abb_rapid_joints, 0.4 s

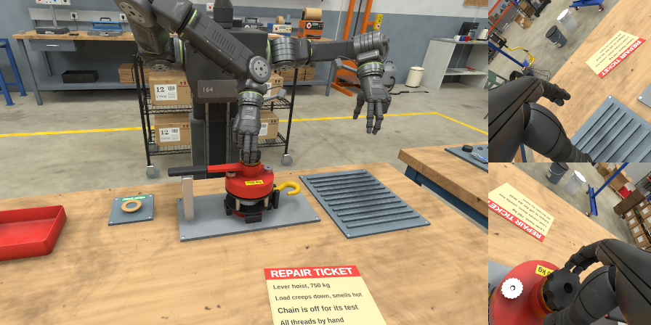R joints 123 8 -122 114 -102 73 -53, 463 -1 183, -1 1 -100, 94 -35 -1, 59, tips 13 3 105, 20 75 105, 5 75 106, -8 34 54, -18 33 49. L joints 120 80 -109 124 78 -65 38, 468 301 252, 0 0 -100, -98 17 0, 81, tips 13 11 103, 20 -89 104, 5 -90 105, -9 -33 56, -18 -33 50. Torso joints 705. Base. Camera 1068 -187 508, -84 24 -49, 25 97 4
T_ROB_R: MoveAbsJ [122.9,7.6,-122.2,114.1,-102.1,72.7,-53.5], vmax, fine, tool0;
T_ROB_R: g_MoveTo 59.4;
T_ROB_R: Set_thumb [12.8,3.0,104.7];
T_ROB_R: Set_index [20.1,75.0,105.5];
T_ROB_R: Set_middle [5.1,75.1,105.5];
T_ROB_R: Set_ring [-7.9,33.8,54.0];
T_ROB_R: Set_little [-17.8,32.8,48.6];
T_ROB_L: MoveAbsJ [120.1,80.2,-109.3,124.4,78.2,-65.4,37.5], vmax, fine, tool0;
T_ROB_L: g_MoveTo 80.6;
T_ROB_L: Set_thumb [12.7,10.6,103.2];
T_ROB_L: Set_index [19.7,-89.0,104.3];
T_ROB_L: Set_middle [5.5,-89.5,105.2];
T_ROB_L: Set_ring [-8.6,-33.3,55.7];
T_ROB_L: Set_little [-18.1,-33.0,49.9];
Set_torso [704.5];
Set_base [0.0,0.0,0.0];

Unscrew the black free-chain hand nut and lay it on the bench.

T_ROB_R: MoveAbsJ [126.1,-8.4,-129.2,94.1,-69.0,82.8,-29.7], vmax, fine, tool0;
T_ROB_R: g_MoveTo 59.3;
T_ROB_R: Set_thumb [12.8,2.8,104.8];
T_ROB_R: Set_index [20.1,75.1,105.4];
T_ROB_R: Set_middle [5.1,75.5,105.5];
T_ROB_R: Set_ring [-8.0,33.4,55.1];
T_ROB_R: Set_little [-17.7,32.9,49.9];
T_ROB_L: MoveAbsJ [120.2,80.2,-109.3,124.4,78.2,-65.4,37.5], vmax, fine, tool0;
T_ROB_L: Set_thumb [12.6,10.3,103.3];
T_ROB_L: Set_index [19.2,-89.0,104.3];
T_ROB_L: Set_ring [-8.7,-33.4,55.6];
T_ROB_L: Set_little [-17.8,-33.0,49.8];
Set_base [0.1,0.2,0.0];
